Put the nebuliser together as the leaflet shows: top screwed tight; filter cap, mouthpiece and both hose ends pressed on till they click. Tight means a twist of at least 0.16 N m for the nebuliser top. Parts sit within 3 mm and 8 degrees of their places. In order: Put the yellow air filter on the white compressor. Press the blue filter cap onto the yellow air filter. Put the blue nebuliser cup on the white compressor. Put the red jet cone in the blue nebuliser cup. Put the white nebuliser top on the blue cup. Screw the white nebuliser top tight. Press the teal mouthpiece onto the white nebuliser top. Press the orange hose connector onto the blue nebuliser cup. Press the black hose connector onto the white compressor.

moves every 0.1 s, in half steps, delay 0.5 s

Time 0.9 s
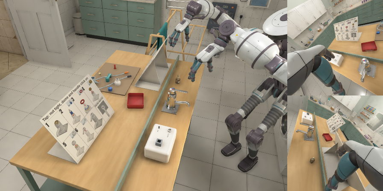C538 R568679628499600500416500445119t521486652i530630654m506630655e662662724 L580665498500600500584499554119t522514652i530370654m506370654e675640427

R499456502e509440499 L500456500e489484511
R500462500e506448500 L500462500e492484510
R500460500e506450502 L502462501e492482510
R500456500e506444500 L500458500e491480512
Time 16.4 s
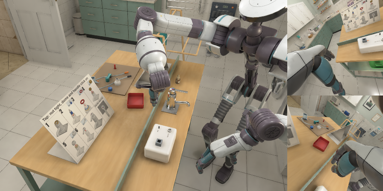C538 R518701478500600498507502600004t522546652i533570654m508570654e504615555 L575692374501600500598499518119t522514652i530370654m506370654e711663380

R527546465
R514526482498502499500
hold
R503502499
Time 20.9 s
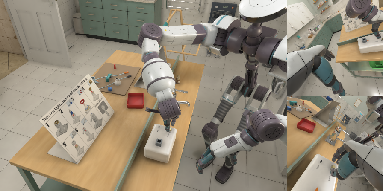C538 R535717452501600499537501593030t522533653i534583654m509584654e509626527 L575692374500600500598500518119t522514652i530370654m506370654e711663380

R427500587502518501500e488500594
R425500586502516501500e493498588
R425500586502516501500e496498585
R425502586502518501500e498506581
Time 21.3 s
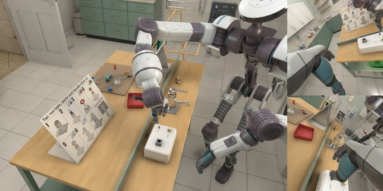C538 R521716468502600498551501586044t522526653i534590654m509591654e503625546 L575692375501600500598500518119t522514652i530370654m506370654e711663380

R425502586502520501500e500508580
R425500586502520501500e504508581
R425498586501520503500e506506576
R427502587502520501500e507508568
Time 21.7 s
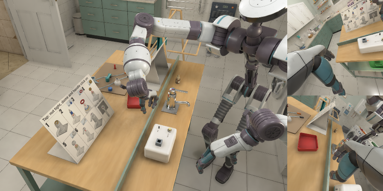C538 R506715486501600498562501579044t522526653i534590654m509591654e501625566 L575692374500600500598500518119t522514652i530370654m506370654e712663380

R425500586502520501500e508510561
R425502586502518501500e509506553
R425502586501516503500
R425504586501516503500
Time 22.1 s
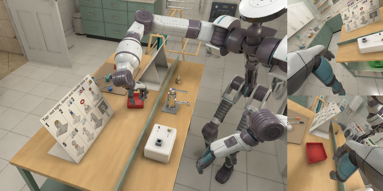C538 R490716504501600499572500569044t522526653i534590654m509591654e501627583 L575692374500600500598500518119t522514652i530370654m506370654e711663380

R427510587502516501500
R424510584502518501500
R424514584501522503500e506508524
R426526583501524503500
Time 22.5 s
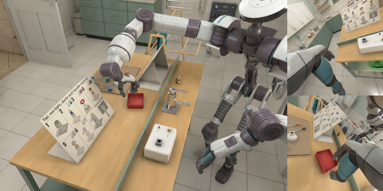C538 R475716522501600499581500559044t522526653i534590654m509591654e502629596 L575692375501600500598499518119t522514652i530370654m506370654e711663380

R429534581501524503500
R437542572501520503500
R448550561501514503500
R465544540
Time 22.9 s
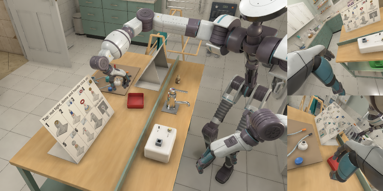C538 R459717540501600499588499548044t522526653i534590654m509591654e504632604 L575692374500600500598500518119t522514652i530370654m506370654e712662380

R481530520
R493516506
hold
hold
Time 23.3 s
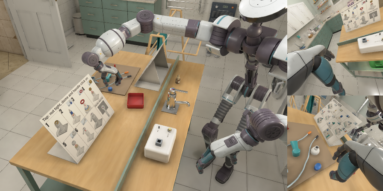C538 R445723557501600499594500533044t522526653i534590654m509591654e504636606 L575692374500600500598500518119t522514652i530370654m506370654e711663380

hold
R500508506
R499518514
R499530519502500501500
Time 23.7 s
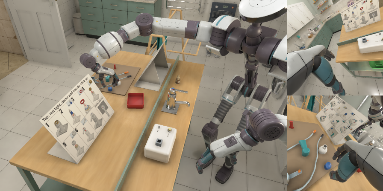C538 R440730563500600499595500531044t522526653i534590654m509591654e504639604 L575692374501600500598499518119t522514652i530370654m506370654e711663380

R499536519t500501500m500499500
R499538513t500504500i500496500m500495500e499508493
R500532506t500508500i500493500m500492500
R500516500t499510500i500490500m500490500
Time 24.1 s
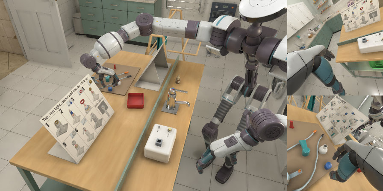C538 R440731563500600499595501531044t522526653i534590654m509591654e504639604 L575692374500600500598500518119t522514652i530370654m506370654e711663380

Rt499510500i500489500m500489500
Rt500509500i500491500m500495500
Rt500497500i500496500
Rt501509497i499496498m500495497
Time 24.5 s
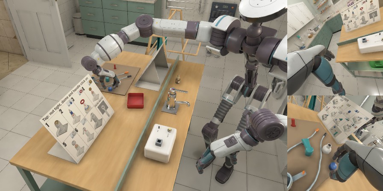C538 R440738567499600500595500531042t522527653i534589654m509589654e504642604 L575692375501600500598500518119t522514652i530370654m506370654e711663380

Rt503523492i498491496m499489495
Rt504534488i498487495m499485494
Ri498486495m499486494
R500498500i498485495m499485494
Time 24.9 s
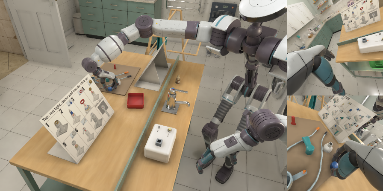C538 R440740566499600500595501531023t521536653i534578655m509579655e503642603 L575692374501600500598500518119t522514652i530370654m506370654e711663380

R500488500i497484495
R503472499
R507446492500498500500
R516424483
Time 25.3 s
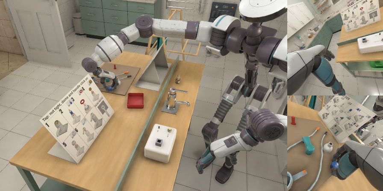C538 R440740566499600500595501531019t522538652i534578654m509577654e503642603 L575692374501600500598500518119t522514652i530370654m506370654e711663380

R532416463501494498500
R548422444501490498500
R559432429501488498500e504464506
R563442424501488498500
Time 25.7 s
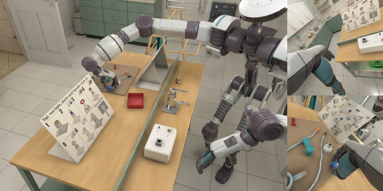C538 R440737566499600500595501531019t522538652i534578654m508577654e504641604 L575692374501600500598499518119t522514652i530370654m506370654e711663380

R568456417501488498500
R571468414501488496500
R573480413501488496500
R574488411499490497500e490486466
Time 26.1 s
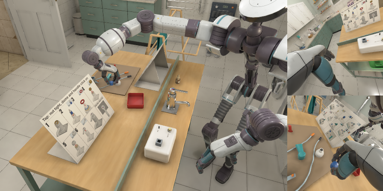C538 R446721560499600500594501535019t522538652i534578654m508577654e505635609 L575692375500600500598500518119t522514652i530370654m506370654e711663380

R574494411499492497500e489486457
R574496411499492497500e489488452
R577500410501490496500e488490444
R575502409499490497500e488490439
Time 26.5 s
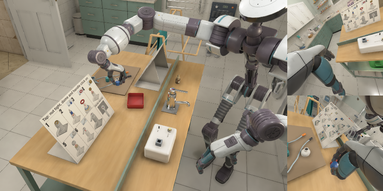C538 R459711543499600501590501543019t522538652i534578654m508577654e505630608 L575692374501600500598499518119t522514652i530370654m506370654e711663380

R575502409499490497500e489490435
R574500411499490497500t502530489e491492432
R577500410501488498500e495492427
R576502412501490498500e494496422
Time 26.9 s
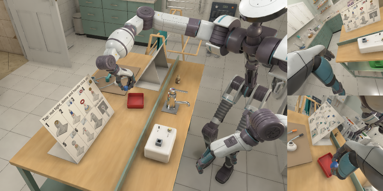C538 R474709525499600502587500549019t522538652i534578654m508577654e504627600 L575692374501600500598499518119t522514652i530370654m506370654e711663380

R574502411499490497500e497496421
R574500411499492497500e500498420
R574500411498492499500e503494417
R574502411498492499500e506496414
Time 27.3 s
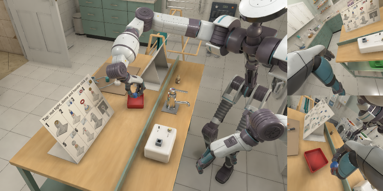C538 R489709507500600502583499555019t522538652i534578654m508577654e501625587 L575692374501600500598499518119t522514652i530370654m506370654e711663380

R574500411499490497500e510498411
R574500411499488497500e514496405
R574502411501488498500
R572502412500488500500
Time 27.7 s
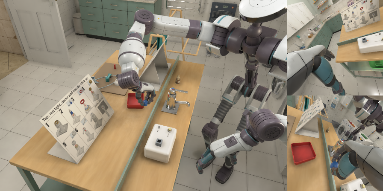C538 R505709489500600503579498561019t521538652i534577654m508577654e501624570 L575692374501600500598499518119t522514652i530370654m506370654e711663380

R566514421500490500500
R556526434498492499500
R539530455
R521526474498498499500
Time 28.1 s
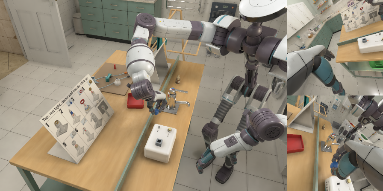C538 R520710470501600503574498567019t521538652i534577654m508577654e503623551 L575692374501600500598499518119t522514652i530370654m506370654e711663380

R508516490
hold
hold
hold
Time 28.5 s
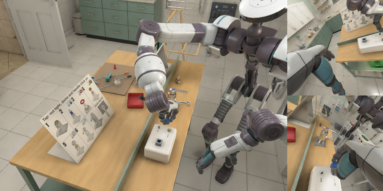C538 R534712454500600504569497572019t521538652i534577654m508577654e507625533 L575692374501600500598499518119t522514652i530370654m506370654e711663380

R501506503493500506500
R502512505487500512500
R505516509483500515500e493478527
R505516509484500513500e494480526
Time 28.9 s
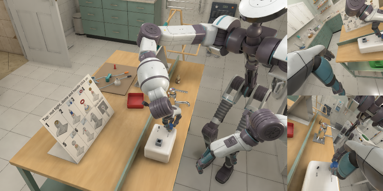C538 R537716450501600503569497573019t521538652i534577654m508577654e508627529 L575692374501600500598499518119t522514652i530370654m506370654e711663380

R505512504490500509500e496492516
R502510501
R497504497
R493504495
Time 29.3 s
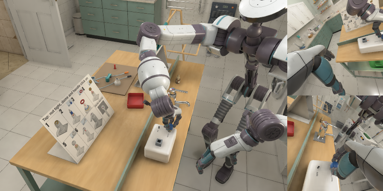C538 R537717451496600499569503573019t521538652i534577654m508577654e508627531 L575692374500600500598500518119t522514652i530370654m506370654e711663380

R494502493505500493500
R496502494512500487500
R494504493517500485500
R494508493516500487500
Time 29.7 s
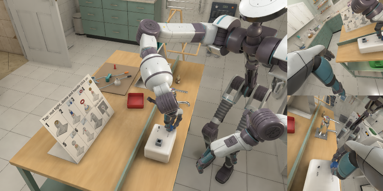C538 R537720451490599491568513572019t521538652i534577654m508577654e507625534 L575692375500600500598500518119t522514652i530370654m506370654e711663380

R497512497510500491500
R500514500
R499514502t501530489
R500518500
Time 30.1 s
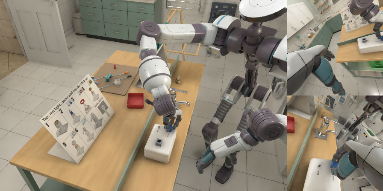C538 R537720451494600495569508572019t521538652i534577654m508577654e507627532 L575692375500600500598500518119t522514652i530370654m506370654e711663380

R500522500
R500524500
Rt504530489
hold
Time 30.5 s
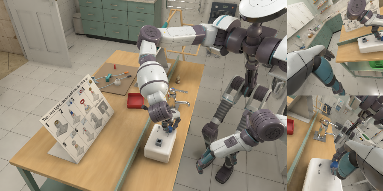C538 R536722450501600503569497573019t521538652i534577654m508577654e508630528 L575692374501600500598499518119t522514652i530370654m506370654e711663380

hold
R497512501
R497502501t503523492i498489496m500488495
R497502501t501508498i499496499m500496499
R497502501500498500500t500499500i500501500m500500499
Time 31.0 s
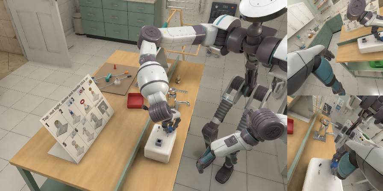C538 R536722450501600503569498573018t521538652i534577654m508577654e509631528 L575692375500600500598500518119t522514652i530370654m506370654e711663380

Rm500500499
Rt500499500
Ri500501500m500501500
Rt500498500i500503500m500502500
Rt500493500i500507500m500507501
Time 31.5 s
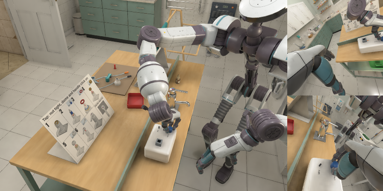C538 R536722450501600503569497573020t521538652i534578654m508578654e508631528 L575692374500600500598500518119t522514652i530370654m506370654e712663380

Rt501492500i500507500m501509500
Rt501495500m501507500
Rm501502500
R502488501t500500501
R499476502t500498501i500502501m500501501
R482466519500494500500t500494500i500506500m500505500e496472520
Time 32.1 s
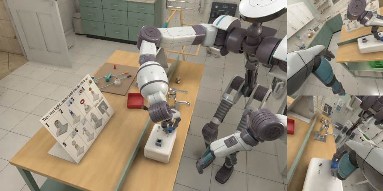C538 R536722450501600503568497573028t521534652i534582654m508582654e508631528 L575692374500600500598500518119t522514652i530370654m506370654e711663380

R461466543500486500500t500493500i500507500m500507500
R440474564500478500500t500494500m500506500
R427492581501474498500
R421500585501470498500i500501500
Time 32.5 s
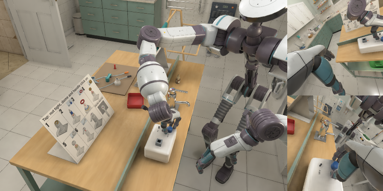C538 R536722451501600503568497573039t521529653i534587654m509588654e508631528 L575692374501600500598500518119t522514652i530370654m506370654e711663380

R421500585500470500500e484486573
R423500585501470503500e487484570
R423498585501472503500e488490573
R421498585502472501500e490494574
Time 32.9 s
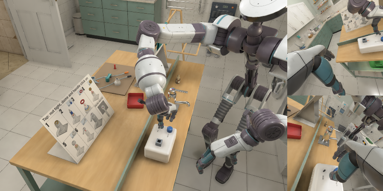C538 R529715458500600502561498579052t521522653i534594655m509594654e506626535 L575692374500600500598500518119t522514652i530370654m506370654e712662380

R421500585500470500500e493490577
R420502587500470500500
R421498585501470503500
R420500587501470503500
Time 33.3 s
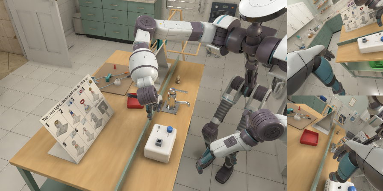C538 R513715475501600502544498590054t521521653i534595655m509595654e503624551 L575692374501600500598499518119t522514652i530370654m506370654e711663380

R421498585501470503500e503496579
R421500585499472502500e506496578
R421500585499472502500e509498581
R421502585499470502500e510504582
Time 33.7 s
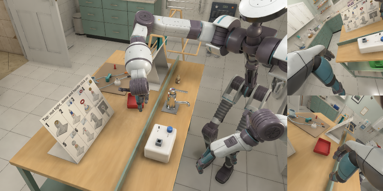C538 R497715493501600501524498597054t521521653i534595655m509595654e501623567 L575692374500600500598500518119t522514652i530370654m506370654e711663380

R421500585499470502500e514500579
R421500585501470503500
R421498585501470503500
R421498585499470502500
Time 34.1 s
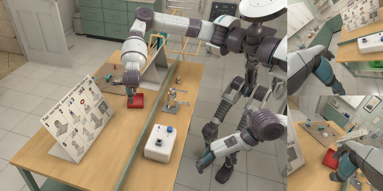C538 R481715510501600502504498600054t521521653i534595655m509595654e501622583 L575692374500600500598500518119t522514652i530370654m506370654e712662380

R420500587499472502500
R418500586499472504500
R419500584499470504500e526536579
R419500584499470504500e530542581
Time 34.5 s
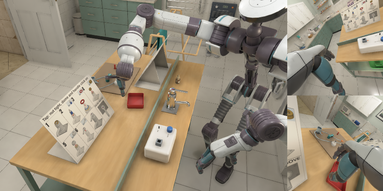C538 R465715528501600502483499599054t521521653i534595655m509595654e504623600 L575692374500600500598500518119t522514652i530370654m506370654e711663380

R420500587499470502500e531538575
R420498587499470502500
R420498587499470504500
R418498586499472504500
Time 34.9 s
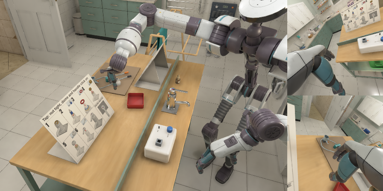C538 R449714545501600501464499593054t521521653i534595655m509595654e509627616 L575692374500600500598500518119t522514652i530370654m506370654e711663380

R419502584499472504500
R426514578499474504500
R436524569499480504500
R455528549499488504500
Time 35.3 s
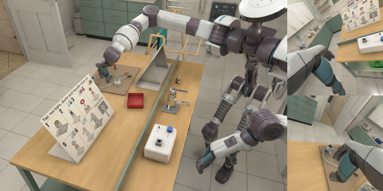C538 R433714563501600501445500583054t521521653i534595655m509595654e514634630 L575692374500600500598500518119t522514652i530370654m506370654e711663380

R474526528
R487516510
hold
hold
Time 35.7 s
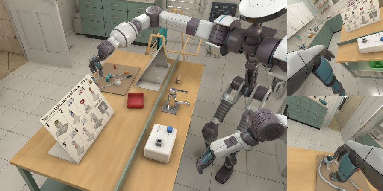C538 R417715580501600501430500571054t521521653i534595655m509595654e519638638 L575692374500600500598500518119t522514652i530370654m506370654e711663380

hold
R493510495
R486520492
R481534488
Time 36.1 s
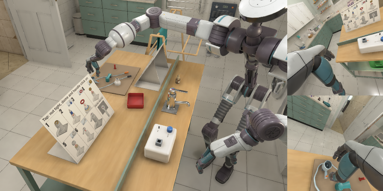C538 R411720587500600500426500567054t521521653i534595655m509595654e520640640 L575692374501600500598500518119t522514652i530370654m506370654e711663380

R480540490t500502500i500498500m500498500
R486540492t500506500i500495500m500495500
R494532498t500509500i500492500m500492500
R500518500t500511500i500490500m500490500
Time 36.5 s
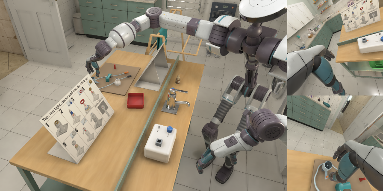C538 R410721587499600500426499567054t521521653i534595655m509595654e520640639 L575692375500600500598500518119t522514652i530370654m506370654e711663380

Rt500511500i500489500m500489500
R500500500t500502500i500498500m500498500
Rt501512497i499495499m500496498
Rt503524493i498491497m499492496
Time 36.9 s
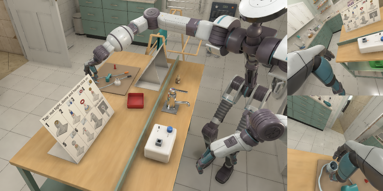C538 R407728585500600500426500567050t521523653i534593655m509593654e516640633 L575692374501600500598499518119t522514652i530370654m506370654e711663380

Rt503527491i498487496m499488495
Rt503528491i498484495m499485495
hold
R500496500i498484496
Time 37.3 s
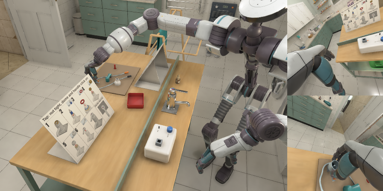C538 R407731585499600500426499567034t521530654i534584655m509584655e516640633 L575692374500600500598500518119t522514652i530370654m506370654e711663380

R500486500
R502472501
R507448494500498500500
R513426484500494500500
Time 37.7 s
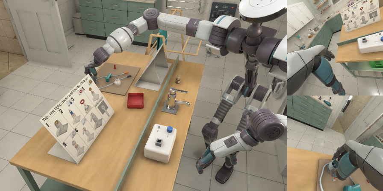C538 R407731584499600500426499567031t521534653i534585655m509584654e516640633 L575692374501600500598500518119t522514652i530370654m506370654e711663380

R526416461500486500500
R541418445500478500500
R552426430500472500500
R555436427500470500500
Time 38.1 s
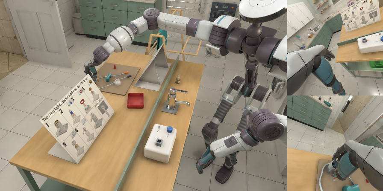C538 R407728585499600500426499567030t521533653i534584655m509584654e516640634 L575692374501600500598499518119t522514652i530370654m506370654e711663380

R558450420500470500500e508494512
R562462415500470500500e502492505
R566474410499472497500e497490497
R569486409499476497500e491492490
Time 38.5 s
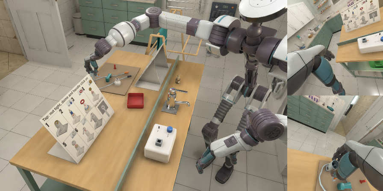C538 R412712578498600500420499560030t521533653i534584655m509584654e520639639 L575692374500600500598500518119t522514652i530370654m506370654e711663380

R569490409499478497500e488490482
R569496409501478498500e485490477
R569498407498478499500e484488474
R569502407498476499500e484488470
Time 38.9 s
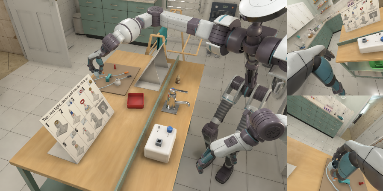C538 R424701562497600500409497542030t521533653i534584655m509584654e522638642 L575692374500600500598500518119t522514652i530370654m506370654e711662380

R569500409498476499500e483486467
R569502409499474497500e480484464
R569500409499474497500e480480460
R567498408498476499500
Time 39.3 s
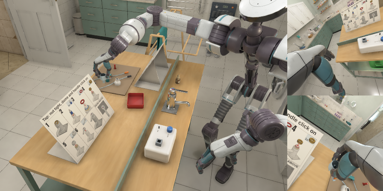C538 R437698543498600500404498527030t521533653i534584655m509584654e520636639 L575692374501600500598499518119t522514652i530370654m506370654e711662380

R566500410500476500500
R568500411500474500500
R568500411498474499500e478482446
R568500411498476499500e478480442
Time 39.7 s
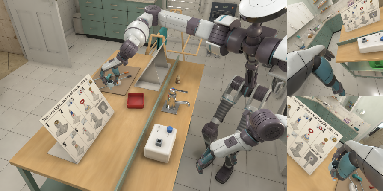C538 R451699524498600499401498510030t521533653i534584655m509584654e516633632 L575692374501600500598499518119t522514652i530370654m506370654e711663380

R567498408498476499500e478480437
R569502409498476499500e479480434
R567500408498474499500
R568500411500476500500
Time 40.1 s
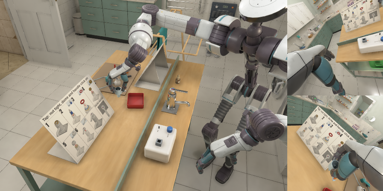C538 R465699506497600499400497492030t521533653i534584655m509584654e511630623 L575692374501600500598499518119t522514652i530370654m506370654e711663380

R568500411500478500500
R569500409498480499500e486482417
R569500409498480499500e489480414
R567498408498478499500e492482417
